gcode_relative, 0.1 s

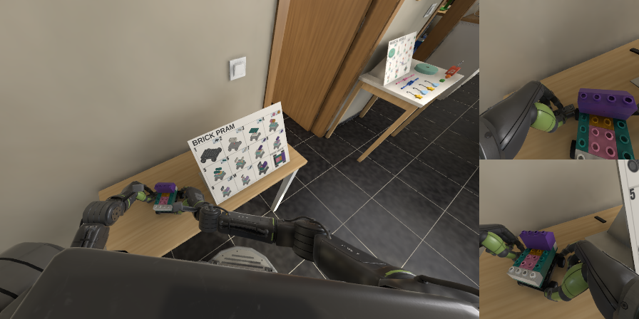R 314 281 792, -9 73 -68, 99 12 0, 51, tips 17 3 124, 17 93 126, 6 45 65, -10 42 58, -22 41 52. L 326 405 803, 22 -26 -94, -77 -63 -1, 2, tips 15 -35 124, 16 -60 125, 6 -44 71, -10 -40 63, -21 -40 56. Base. Camera 93 10 1424, 59 6 -81, 11 -99 0

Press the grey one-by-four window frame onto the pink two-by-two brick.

T1 G91 G1 X0.0 Y0.0 Z0.0 A0.0 B0.0 C0.0 S35.8
T2 G91 G1 X0.0 Y0.0 Z0.0 A0.0 B0.0 C0.0 S0.0
T2 M100 (thumb) -1.0 0.5 -0.4
T2 M100 (ring) 0.0 0.1 -1.4
